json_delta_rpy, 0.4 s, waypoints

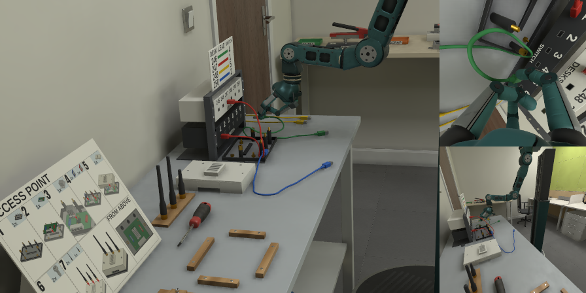R 533 169 877, 56 38 -73, 67 31 68, 23, tips 0 30 106, 13 8 149, -12 7 149. Base. Camera -857 1804 1556, 66 -67 -34, -73 -68 -8

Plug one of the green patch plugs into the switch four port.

{"arm": {"position": {"x": 19.2, "y": 47.8, "z": -10.1}, "rotation": {"roll": 0.5, "pitch": 0.3, "yaw": -1.5}, "grip": 0.05, "thumb": {"thumb_x": 0.0, "thumb_y": 0.0, "thumb_z": 0.9}, "index": {"index_x": -16.8, "index_y": -9.9, "index_z": -11.4}, "middle": {"middle_x": 16.4, "middle_y": -9.7, "middle_z": -11.3}}}
